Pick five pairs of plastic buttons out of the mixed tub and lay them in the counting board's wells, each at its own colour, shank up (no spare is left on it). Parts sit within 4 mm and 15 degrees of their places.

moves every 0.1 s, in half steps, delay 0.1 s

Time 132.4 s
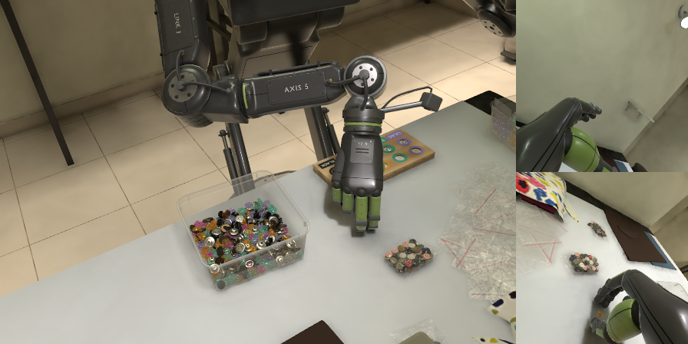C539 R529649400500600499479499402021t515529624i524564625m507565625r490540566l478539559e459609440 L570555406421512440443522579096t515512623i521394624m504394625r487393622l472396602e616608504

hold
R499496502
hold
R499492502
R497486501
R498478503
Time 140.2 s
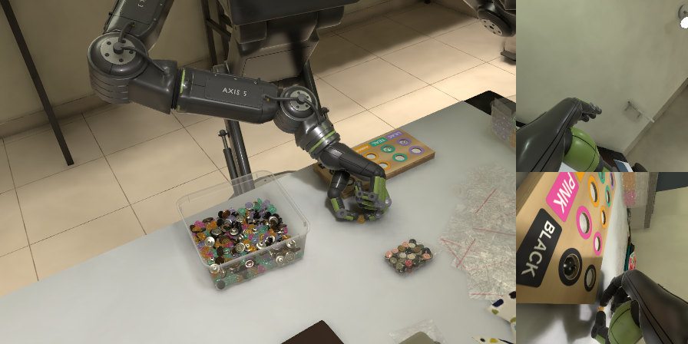C539 R528651398498572430600500497001t518534606i519557608m506544569r490541561l479540556e433588432 L570555406421512440443522579096t515512623i521394624m504394625r487393622l472396602e616608504

Rm500500499
Rr500501499
R499498502t500503498i500496498m500501498r500501498l500500499
R499496502m500501498l500501498
R499490502502500501500m500501498r499501498
R497484501503502499500t500502499
R498482499514508496500i501497499
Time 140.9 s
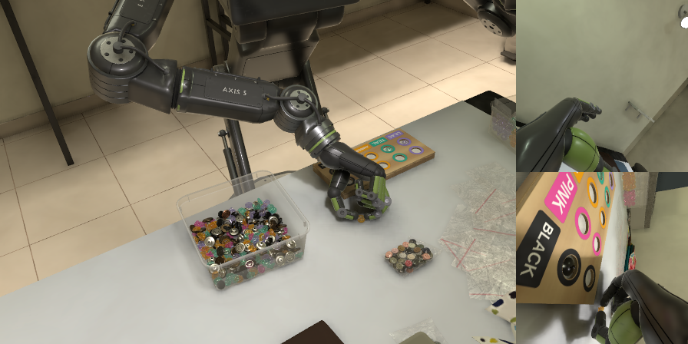C539 R528650399498572431600500497001t518534606i518557608m506545566r490542559l478541553e433588432 L570555406421512440443522579096t515512623i521394624m504394625r487393622l472396602e616608504

R498482499531520490500m500499501r500499501l500499501
R498482499545528487500m500499502r500499502
R498486499552530487500t500501499
R498486499552530487500
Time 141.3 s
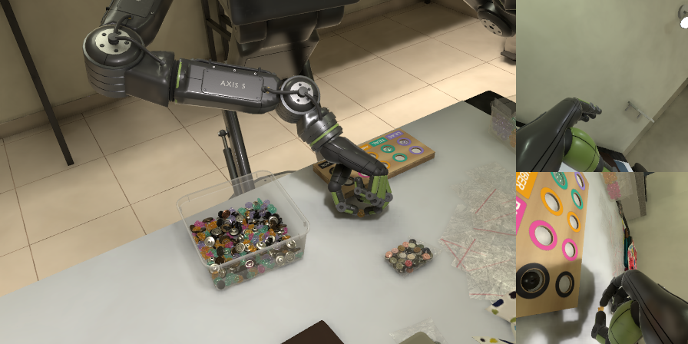C539 R528648399495583444599496486001t518534606i519557608m506544566r490542559l478541553e433584431 L570555406421512440443522579096t515512623i521394624m504394625r487393622l472396602e616608504

R498486499553532485500
R498486499549530487500
R497490501544526489500
R499492502531518490500
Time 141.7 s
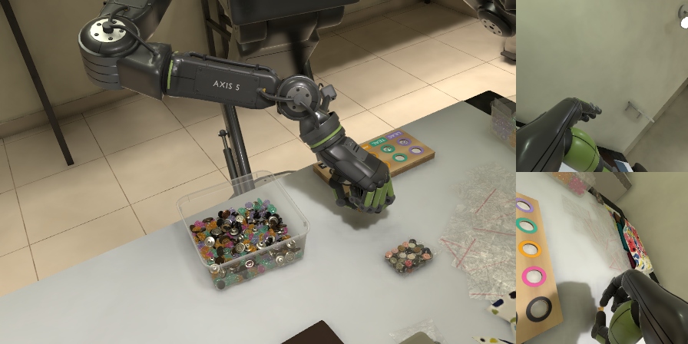C539 R527646399496598481593496462001t518534606i519557608m506544567r490541560l478540554e434580429 L570555406421512440443522579096t515512623i521394624m504394625r487393622l472396602e616608504

R497494501514508496500
R499496502
R499498502500500500500
hold
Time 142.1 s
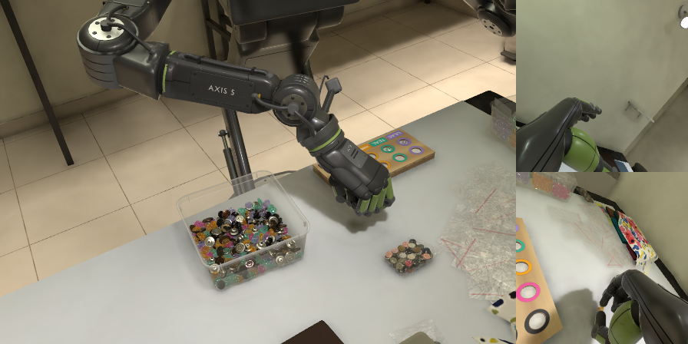C539 R527645400500600500588500452001t518534606i519557608m506544567r490541560l478540554e434580429 L570555406421512440443522579096t515512623i521394624m504394625r487393622l472396602e616608504

hold
R506498513504500498500e504496498
R515498530509500496500
R529496549515502490500
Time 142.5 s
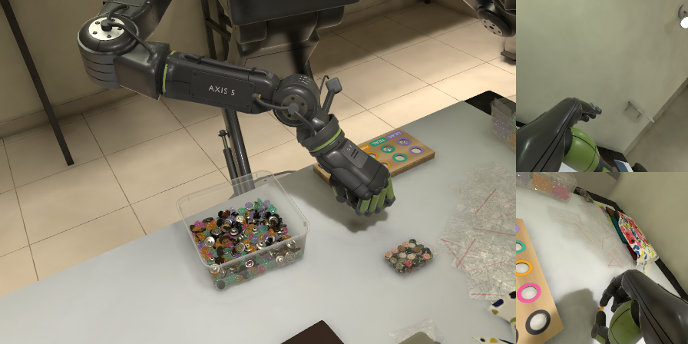C539 R528645401501600501588500452001t518534606i519557608m506544567r490541560l478540554e434580429 L570555406421512440443522579096t515512623i521394624m504394625r487393622l472396602e616608504

R540496566522504487500
R544496575525504485500
R543498581528504484500
R530498578525506485500
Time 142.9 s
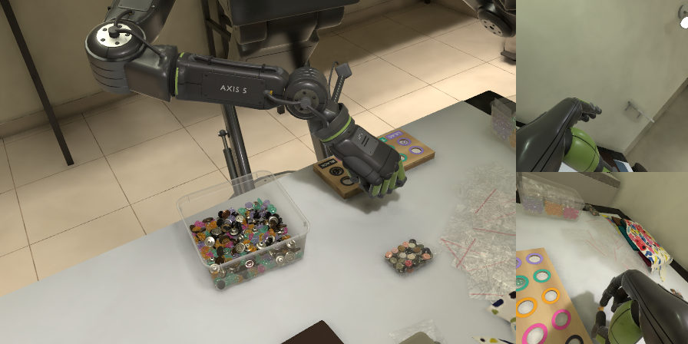C539 R536645415510598516587500450001t518534606i519557608m506544567r490541560l478540554e436583430 L570555406421512440443522579096t515512623i521394624m504394625r487393622l472396602e616608504

R514500578525504485500e491526511
R498504575524504486500e478522513
R488504567522504487500
R487502550515502490500
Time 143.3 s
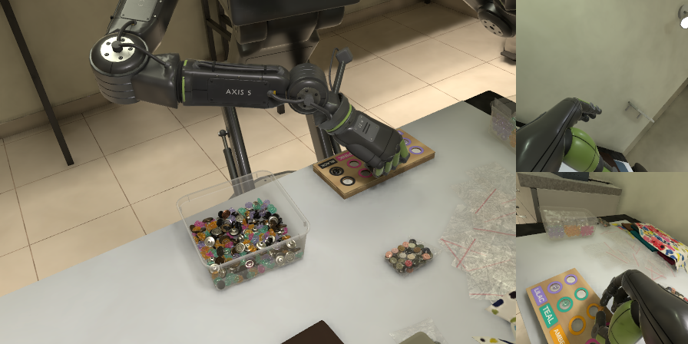C539 R541645430520593532585500448001t518534606i519557608m506544567r490541560l478540554e434589432 L570555406421512440443522579096t515512623i521394624m504394625r487393622l472396602e616608504

R490502533510502494500
R494500518
R499498506503500499500
R499498502
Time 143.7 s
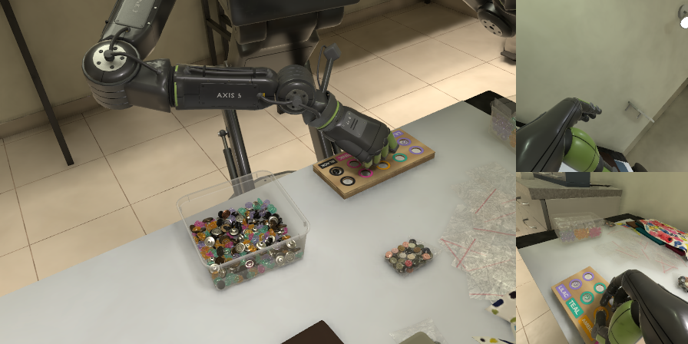C539 R539645440526588540584500446001t518534606i519557608m506544567r490541560l478540554e430592434 L570555406421512440443522579096t515512623i521394624m504394625r487393622l472396602e616608504

hold
hold
R500506500
R500512500
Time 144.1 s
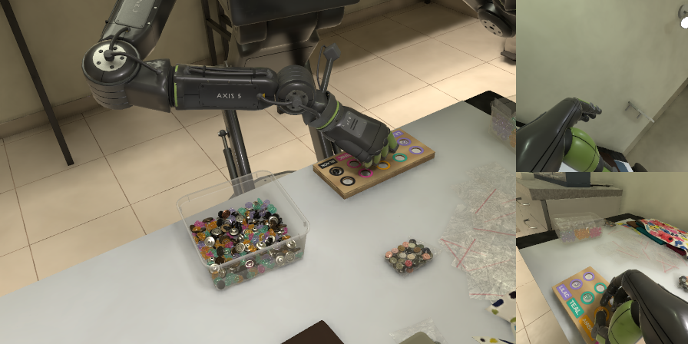C539 R539645440526587541584500446001t518534606i519557608m506544567r490541560l478540554e430592434 L570555406421512440443522579096t515512623i521394624m504394625r487393622l472396602e616608504

R499514502
R499510502
R499504502
hold
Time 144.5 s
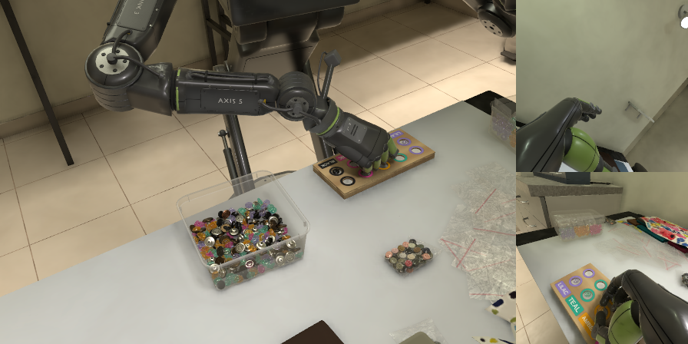C539 R539648440526587541584501446001t518534606i519557608m506544567r490541560l478540554e431594435 L570555406421512440443522579096t515512623i521394624m504394625r487393622l472396602e616608504

R499498502498500499500
hold
hold
Rt500501500l501500501
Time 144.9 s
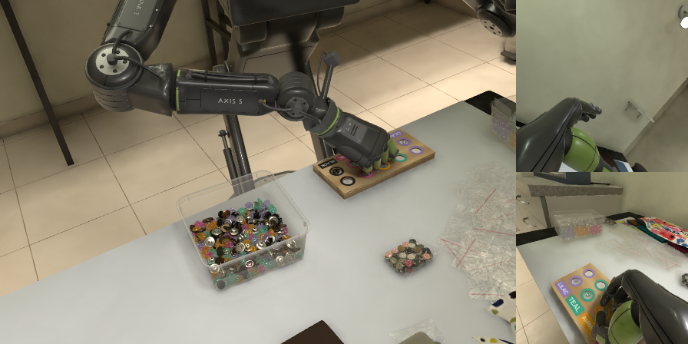C539 R540649440526588541584500446001t518534606i519557608m506544567r490541560l478540554e431594435 L570555406421512440443522579096t515512623i521394624m504394625r487393622l472396602e616608504

Rt500501500i500499500l501500500
Rt500499500i500501500l500500499
Rt500496501i500504500l500500499
Rt500494501i500506500
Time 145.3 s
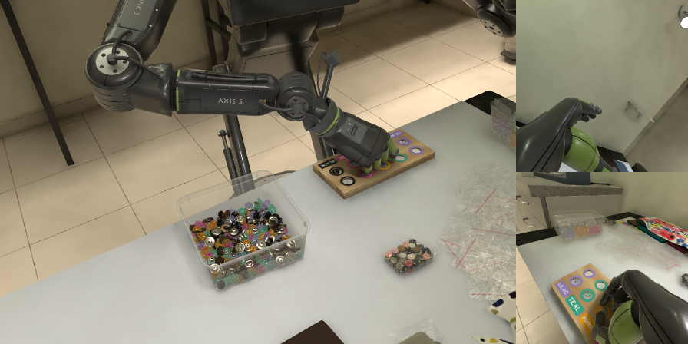C539 R540648440526588541584500446002t518533607i519557608m506544567r490541560l478540554e431594435 L570555406421512440443522579096t515512623i521394624m504394625r487393622l472396602e616608504

Rt500495500i499507500m500500503r500500502l500500502
Rt500496499m500500505
Ri499502499m500500505r500500503
Rt500501500l500500502
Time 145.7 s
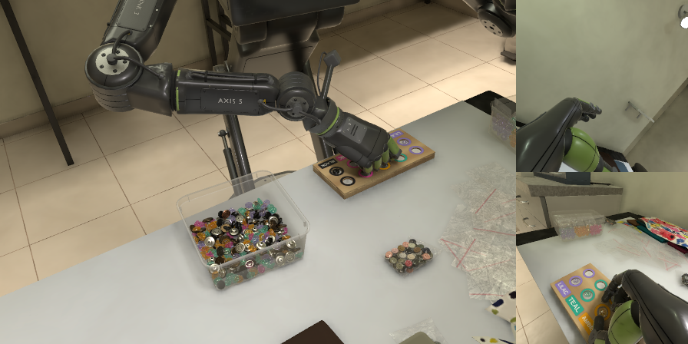C539 R540648440526588541584500446011t518527607i518564608m506544570r490541562l478540555e431594435 L570555406421512440443522579096t515512623i521394624m504394625r487393622l472396602e616608504

Rt500502500m500500502r500500502
Rr500500502l501500502
hold
Rr500499501l501500501
R497496501r500499501l500500501
R497494501
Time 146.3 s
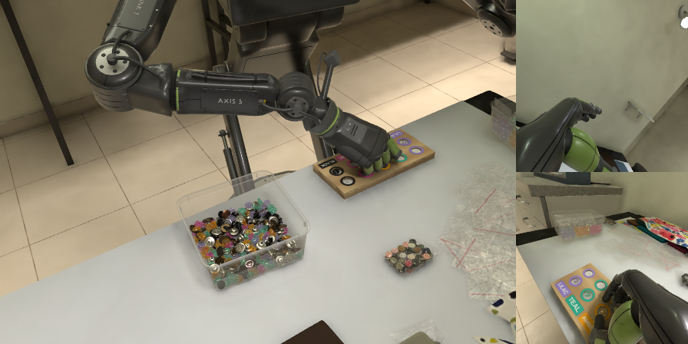C539 R540649440526588541584500446010t518529606i518565608m506544574r490541565l479540558e431594435 L570555406421512440443522579096t515512623i521394624m504394625r487393622l472396602e616608504

R499490502l500499501
R499484502497498501500
R496478502483490509500
R494476503468482516500
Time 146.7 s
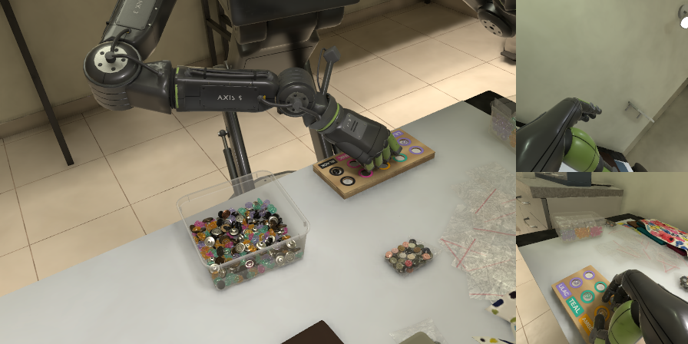C539 R539646440525589539585499447010t518529606i518565608m506544574r490540566l478539559e431593435 L570555406421512440443522579096t515512623i521394624m504394625r487393622l472396602e616608504

R494476506461480519500
R494476506459478518500
R491478507461478519500
R491478507461480519500
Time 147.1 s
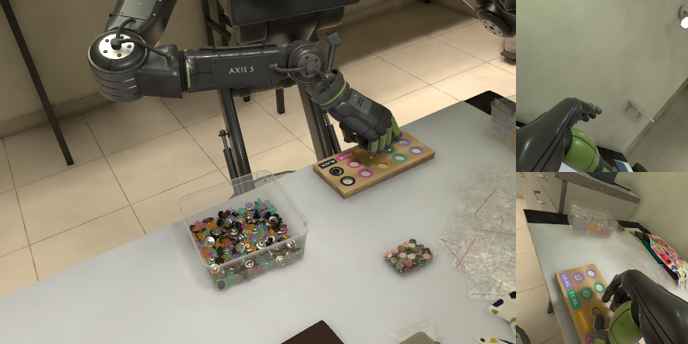C539 R538642440508599514592498461010t518529606i518565608m506544574r490540566l478539559e435587431 L570555406421512440443522579096t515512623i521394624m504394625r487393622l472396602e616608504

R495486504477488512500
hold
R497498501
R497498501500500500500
hold
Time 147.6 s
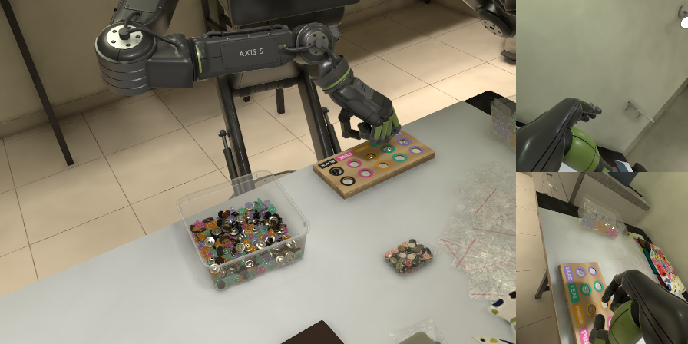C539 R537640440500600500595500468010t518529606i518565608m506544574r490540566l478539559e439583429 L570555406421512440443522579096t515512623i521394624m504394625r487393622l472396602e616608504

Rt500498504i499503505m500500504
Rt500487514i499516515m499505523
Rt500472518i501530517m498528544
Rt499468512i504534509m499552543
Rt499474503i505519502m500554525
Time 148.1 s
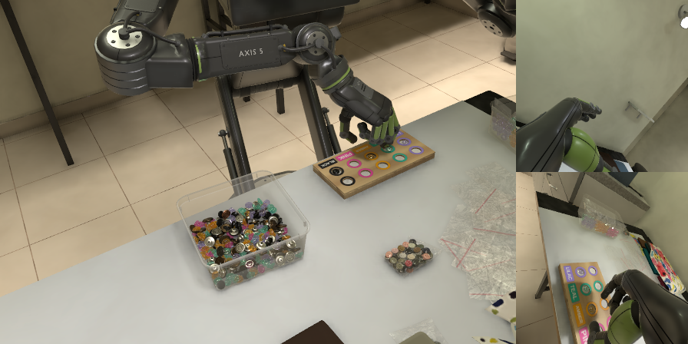C539 R537640440500600500595500469037t518515621i517583624m505550601r490540566l478539559e439583429 L570555406421512440443522579096t515512623i521394624m504394625r487393622l472396602e616608504

Rt498486498i505509498m502532505
Rt498494498m502515499
hold
Ri501504499
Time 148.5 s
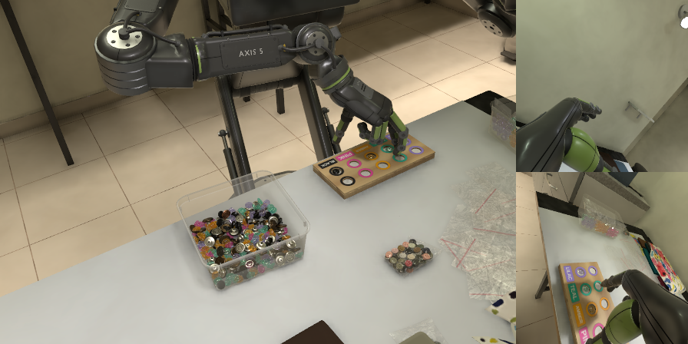C539 R537640440500600500595500469096t516489623i523602625m506603625r490540566l478539559e439583429 L570555406421512440443522579096t515512623i521394624m504394625r487393622l472396602e616608504

hold
hold
R488492481492504490500t500517502i500488501m500487501
R473486459483510481500e445504514
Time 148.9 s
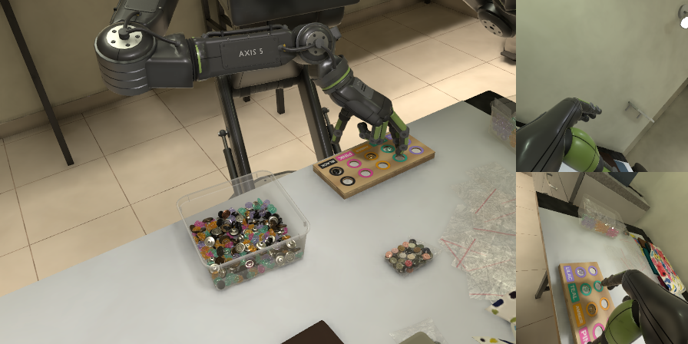C539 R537640440500600500595500468096t515488623i523605625m507606625r490540566l478539559e439583429 L570555406421512440443522579096t515512623i521394624m504394625r487393622l472396602e616608504

R456480437475518471500t500515501i500489500m500488500
R443476420469524466500t500511500i500492499m500488500
R435476413472524472500t500512500i500491500m500488500
R431476413478524482500t500513500i500489500m500488500
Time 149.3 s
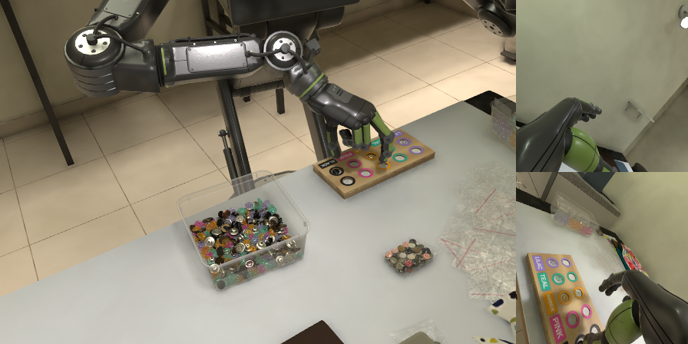C539 R529636425518597482588476459067t515507625i523589626m507590625r490540566l478539559e423587435 L570555406421512440443522579096t515512623i521394624m504394625r487393622l472396602e616608504

R426474412486526489500t500510500i500489500m500488500
R423474418493526496500t500509500i500489500m500488500e448474525
R418474422497526501500t500501499i500498499m500498499e453464521
R414476426501526503500t501515496i500492498m500493497r500500498l501500499e457464521
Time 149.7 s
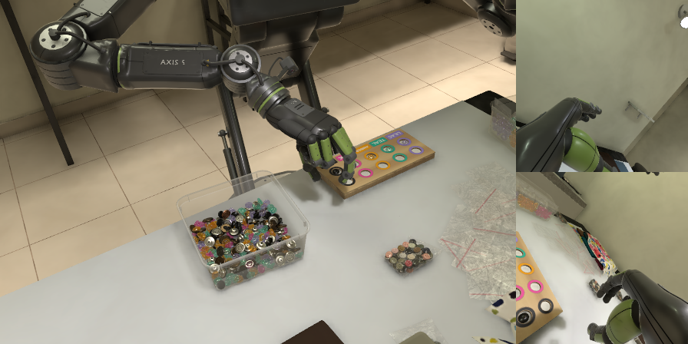C539 R513630406521592467577464447038t515521625i523575626m507573626r490540566l478539559e408585443 L569555406421512440443522579096t515512623i521394624m504394625r487393622l472396602e616608504

R410486428510524506500t500503499i500497499m500497499r501500500l501500500e464462518
R406492431520524509500t501515497i499491499m499491499r500500499l501500499e469456514
R402498433532524512500t499496502i500499501m500500502r500500501l500500501e484454504
R404498439543524514500t500504499i500498500m500498500r499500500l500501500e496456495
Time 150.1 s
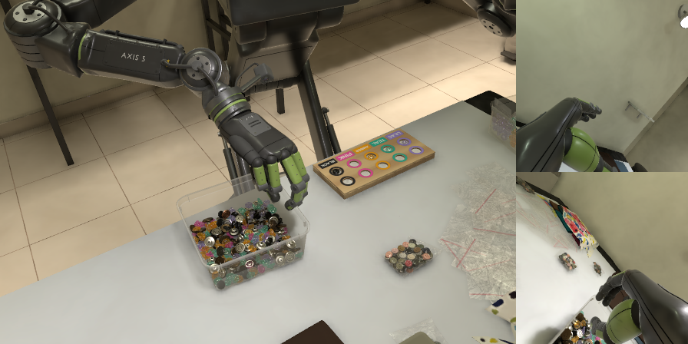C539 R492628390511595471567472431022t516530623i523569624m506567624r490540565l479539559e400576447 L569555406421512440443522579096t515512623i521394624m504394625r487393622l472396602e616608504

R421496453540518512500t499492502i501502501m500503501r500500501l500500501e502466492
R445496472530512508500e504478493
R472498488516506505500
R492496498
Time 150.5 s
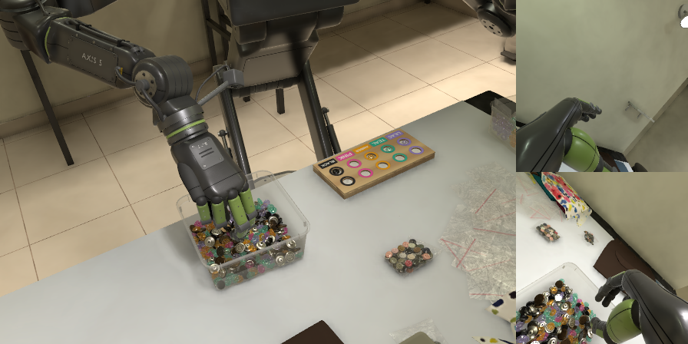C539 R475628380501600498558498418026t515527624i524568625m506568625r490540566l479539559e399569446 L569555406421512440443522579096t515512623i521394624m504394625r487393622l472396602e616608504

R501498503500502500500
hold
R501498503500500500500
hold
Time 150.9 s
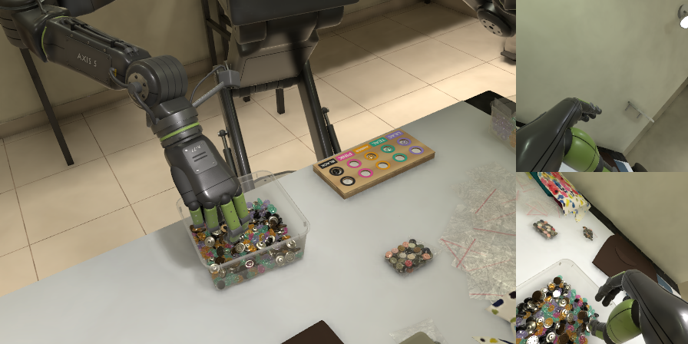C539 R474628380500600500557500418028t515525624i524569625m506569625r490540566l479539560e400568445 L569555406421512440443522579096t515512623i521394624m504394625r487393622l472396602e616608504

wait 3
R502498501
hold
hold
R501498503
hold
hold
R507508511500496500500
R516522524500492500500
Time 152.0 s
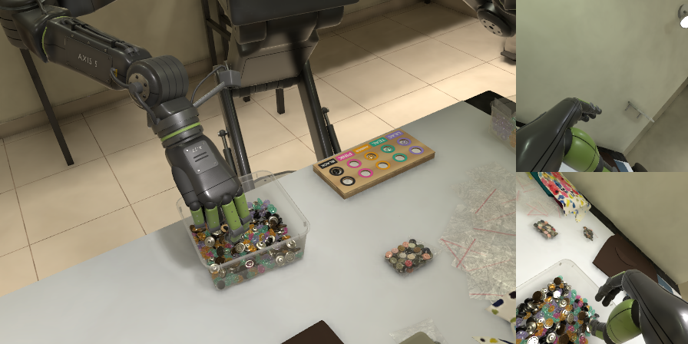C539 R474628380500600500557500418028t515525624i524569625m506569625r490540566l479539560e400568445 L569555406421512440443522579096t515512623i521394624m504394625r487393622l472396602e616608504

R524540538500486500500
R530552548500482500500
R526546543500484500500
R519532530500488500500
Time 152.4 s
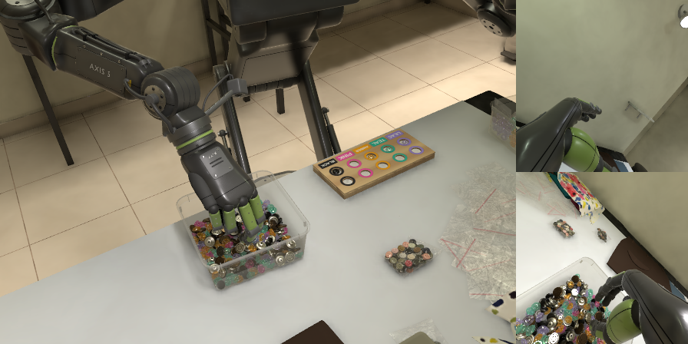C539 R479636387500600500564500423028t515525624i524569625m506569625r490540566l479539560e400572445 L569555406421512440443522579096t515512623i521394624m504394625r487393622l472396602e616608504

R511514516
hold
hold
hold
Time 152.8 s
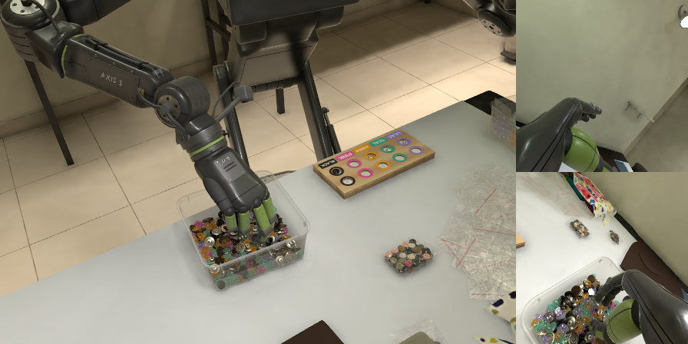C539 R482641391500600500568500427028t515525625i524569625m506569625r490540566l479539560e401574445 L569555406421512440443522579096t515512623i521394624m504394625r487393622l472396602e616608504

R497506501t500506500i500495500m500495500
R496516502
R498520503t500506500i500495500m500495500
R501518503t500505500i500495500m500495500
R500514500t500505500i500495500m500495500
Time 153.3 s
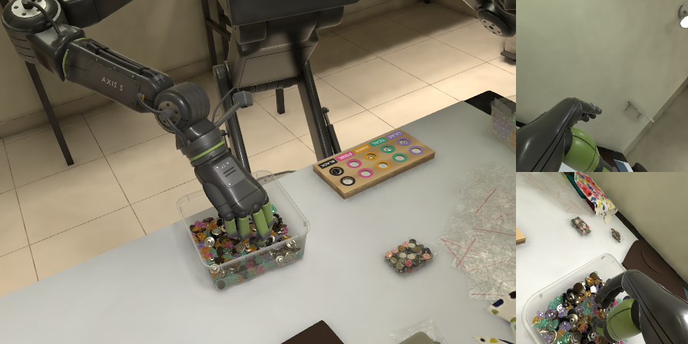C539 R481644391500600500568500427017t515531625i524564625m506564625r490540566l479539560e401575445 L569555406421512440443522579096t515512623i521394624m504394625r487393622l472396602e616608504

R499514502t500505500i500495500m500501500
Rt500505500i500496500
R498506503t501500500i500495500
Rt500499500i500495500
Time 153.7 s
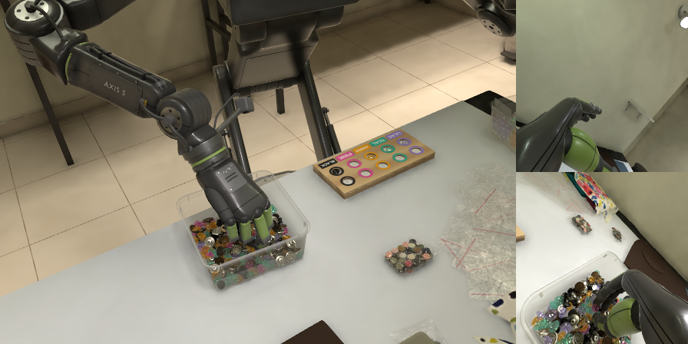C539 R482646390500600500568500427007t515537625i524557625m506561624r490540566l479539560e402576445 L569555406421512440443522579096t515512623i521394624m504394625r487393622l472396602e616608504

hold
Rt501506499i499499499m500499500r500500499l500500499
Rt501510497i499498498m500497499r500500497l500500497
R498494503l501500497
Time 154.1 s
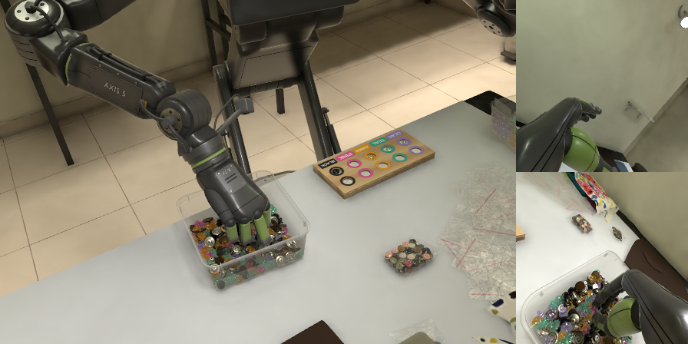C539 R481646391500600500568500427007t515537625i524555626m506562625r490540566l479539559e402576445 L569555406421512440443522579096t515512623i521394624m504394625r487393622l472396602e616608504

R498486503t501506498i499496498r500500497l501501497
R499474502i499497499r500500497l501501498
R499466502t500499501i500500501m500501501l500501498
R500460500r500501498e497476498
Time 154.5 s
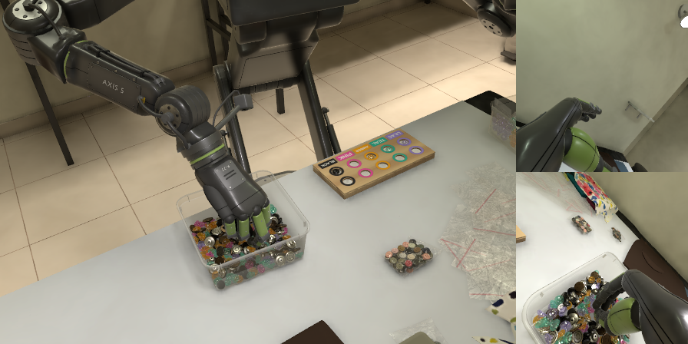C539 R481644391500600500568500427000t515544622i523553624m506560624r490540562l479540556e401575445 L569555406421512440443522579096t515512623i521394624m504394625r487393622l472396602e616608504

R502464501t500499502i500498501m500498501r500500505l500499505e496482500
R501476503t500501501i500496500m500496500l500499505e497492501
Rm500495500
Rm500495500
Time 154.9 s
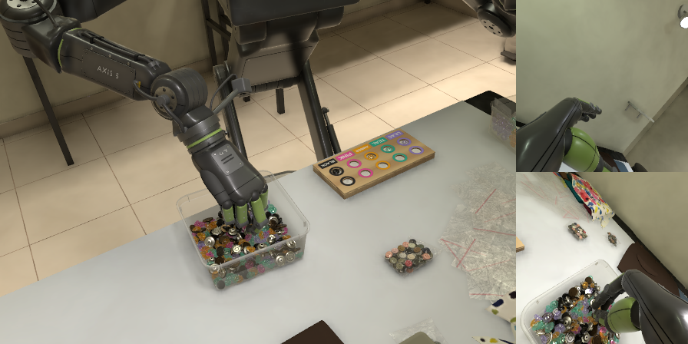C539 R481637391500600500568500427000t514542624i524553626m506559625r490540564l479539558e400572446 L569555406421512440443522579096t515512623i521394624m504394625r487393622l472396602e616608504

Rm500496500
Rm500495500
Rt501503499i499497499m500499499
Rt501506498r500500499l500500499
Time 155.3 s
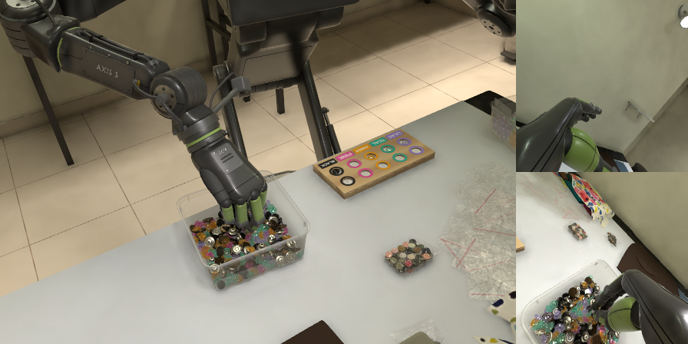C539 R481637391500600500568500427000t514542625i524551626m506553625r490540566l479539559e400572446 L569555406421512440443522579096t515512623i521394624m504394625r487393622l472396602e616608504

R496496500500496500500t501500499i500501500m500504499
R492496498500488500500t501490500i501510500m500510500l501500500
R485496494500480500500t500483500i501515500m500513501r500500501l500500501
R481498493500476500500t500484501i500514500m500511501l500500501
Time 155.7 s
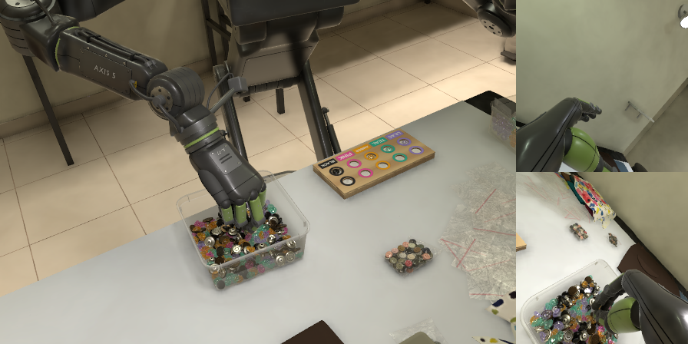C539 R480637390500600500571500430000t515541624i524554626m506557624r490540565l479539559e400571446 L569555406421512440443522579096t515512623i521394624m504394625r487393622l472396602e616608504

R479500492500474500500t500491500i499509500
R481502493500472500500
R482506492499474497500
R483508493499476497500
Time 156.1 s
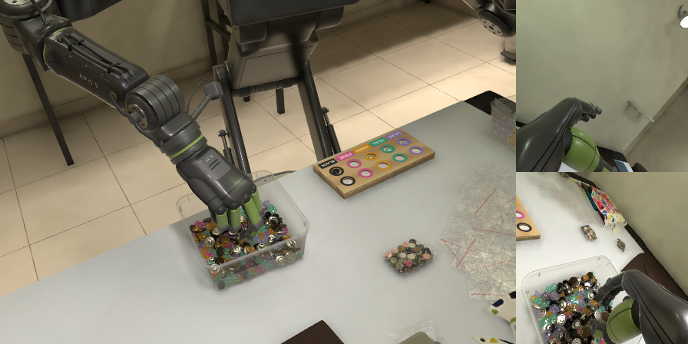C539 R476637389500600500582500442027t515526624i524568626m506568625r490540566l479539560e399571447 L569555406421512440443522579096t515512623i521394624m504394625r487393622l472396602e616608504

R487506495500480500500
R492504498500486500500
hold
R499498502
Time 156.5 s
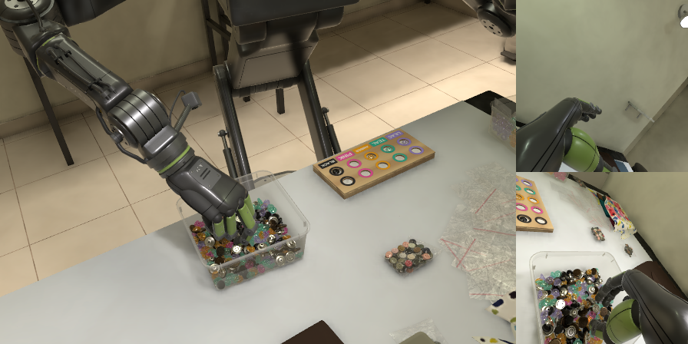C539 R473639387501600500590500457028t515526624i523569626m506568625r490540566l479539560e399573447 L569555406421512440443522579096t515512623i521394624m504394625r487393622l472396602e616608504

hold
hold
R514514508499516502500t500505500i500494500m500495500
R526528515499532502500
R522526513500536500500t500505500i500494500m500495500
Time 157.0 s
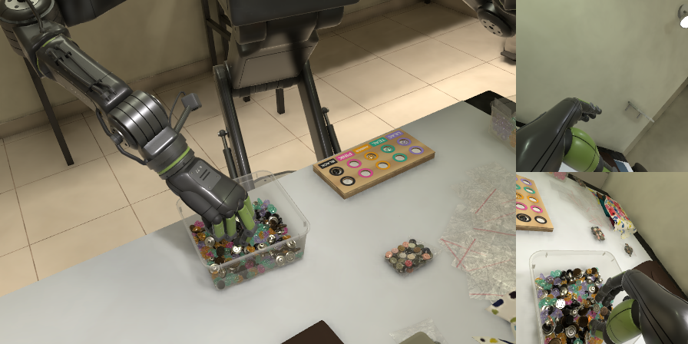C539 R474641387500600500589500454025t515527624i523567626m506567626r490540566l479539560e399573447 L569555406421512440443522579096t515512623i521394624m504394625r487393622l472396602e616608504

R508518507500534500500t500504500i500494500m500495500e505500496
R501514503500522500500t500504500i500494500m500495500e501496498
R500510500t500499500i500498500m500497500
R499510502t501505499i500497499m500499499r500500499l500500499
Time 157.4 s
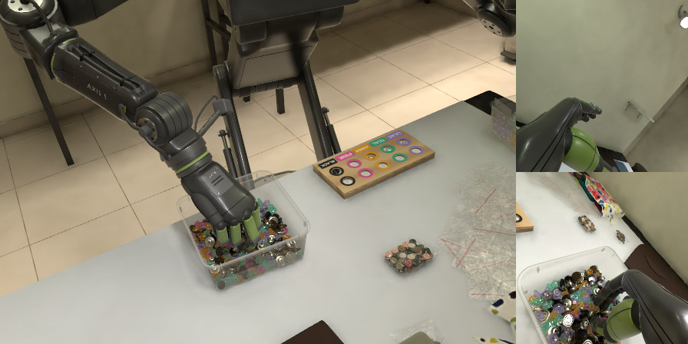C539 R477645389500600500576500435015t514530625i524560626m506560626r490540566l479539560e400573446 L569555406421512440443522579096t515512623i521394624m504394625r487393622l472396602e616608504

Rt501509498i500496499m500497499r500500497l501500497
hold
R495508504i499496499r500500497l501500497
Ri499496498r500500497
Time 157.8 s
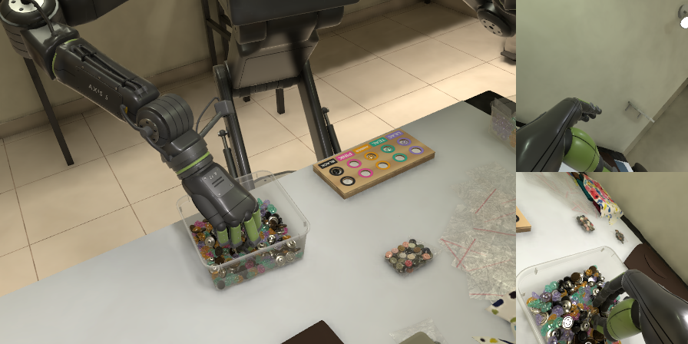C539 R477645388501600500576499434009t515533624i524557626m506557624r490540564l479539557e400573446 L569555406421512440443522579096t515512623i521394624m504394625r487393622l472396602e616608504

Rt501507498i499495498r500500497l500500498
R497502505r500500497l500500498
R497494505
R498480503i499496499r500501498l500501498
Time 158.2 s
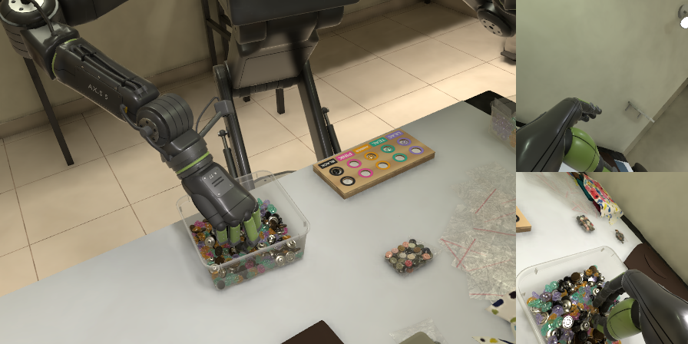C539 R477645388501600500576499434007t515534624i524557625m506557624r490540561l479539555e400573446 L569555406421512440443522579096t515512623i521394624m504394625r487393622l472396602e616608504

R499466502m500499500
R499460502l500501499
R501464503r499501499l500501499
R501476503i499494498
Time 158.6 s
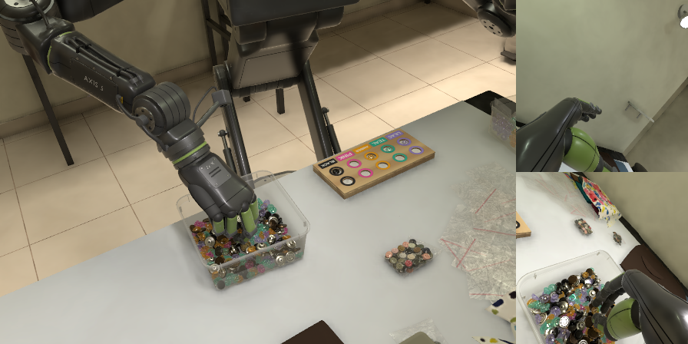C539 R476640389500600500575500434006t514535624i524557626m506555624r491541558l479540553e399571447 L569555406421512440443522579096t515512623i521394624m504394625r487393622l472396602e616608504

hold
hold
hold
hold
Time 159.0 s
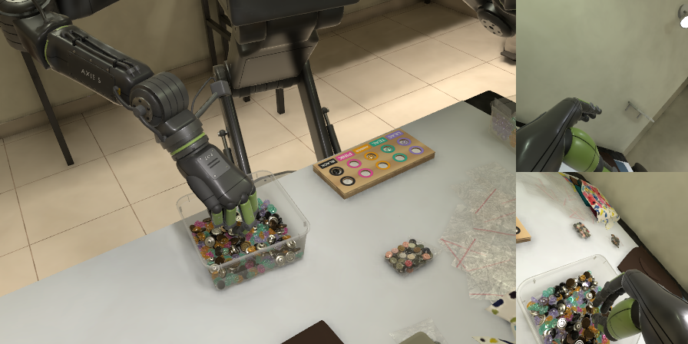C539 R477637389500600500576500435005t514535624i524557625m506555624r490542558l478541552e398570447 L569555406421512440443522579096t515512623i521394624m504394625r487393622l472396602e616608504

hold
hold
hold
hold
R520490502489500498500
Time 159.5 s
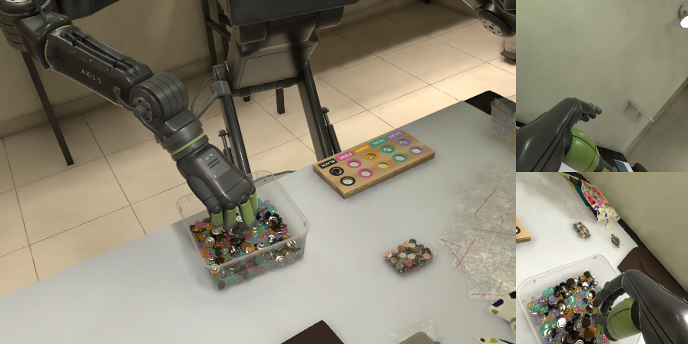C539 R476637389500600500576500435005t514535624i524557625m506555624r490542558l478541552e398570447 L569555406421512440443522579096t515512623i521394624m504394625r487393622l472396602e616608504

R543482507478500494500t502504499i499496499r500501500
R571472514468500491500l500500501
R592464517466502487500t502503499r500500501
R603468519478500487500
